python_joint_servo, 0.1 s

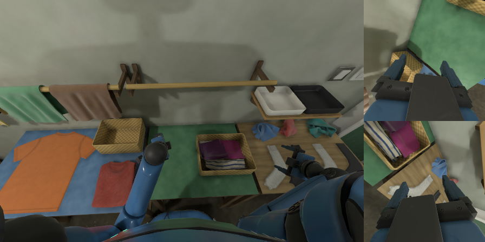R joints 65 -2 130 38 -104 -117, 353 -486 1009, 67 0 -75, 70 -34 63, 90. L joints -31 -3 136 -18 -100 -52, 446 73 1010, 59 0 -81, -78 -25 -57, 91. Torso joints 706. Base. Head -3 52. Camera 106 -4 1626, 62 -3 -78, -5 -100 0
right.servo_j([1.139, -0.032, 2.275, 0.671, -1.816, -2.044])
right.gripper.move(0.090)
left.servo_j([-0.546, -0.061, 2.365, -0.314, -1.743, -0.912])
left.gripper.move(0.091)
torso.move(0.706)
base.move(0.000, 0.000, 0.000)
head.move(-0.053, 0.900)

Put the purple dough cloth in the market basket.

finish()
